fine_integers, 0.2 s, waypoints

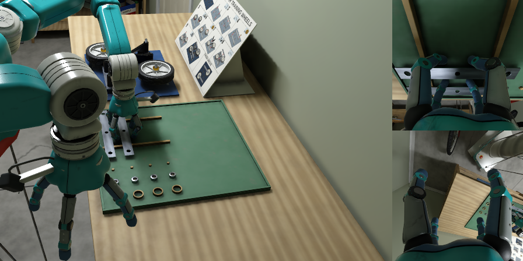R 460 -211 1174, -1 0 -100, -7 100 0, 126, tips 0 -73 123, 72 0 123, 0 72 123, -72 0 123. L 329 359 871, 0 0 -100, 95 -31 0, 54, tips 0 34 123, 34 0 123, 0 -34 123, -34 0 123. Base. Camera 666 -617 1677, -10 79 -61, 98 19 9
45987,-21063,117447,1092,-31343,36,12610,0,-7256,12322,7237,0,12328,0,7239,12327,-7237,0,12328,32920,35879,87131,-25438,-18391,-3,5412,0,3373,12309,3375,0,12304,0,-3379,12289,-3372,0,12296,0,0,0

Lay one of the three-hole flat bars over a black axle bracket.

45991,-21043,117455,1092,-31340,39,12610,0,-7253,12323,7235,0,12329,0,7235,12329,-7235,0,12329,32904,35921,87395,-25428,-18377,-1,4688,0,2923,12309,2927,0,12305,0,-2979,12289,-2925,0,12298,3,7,-3
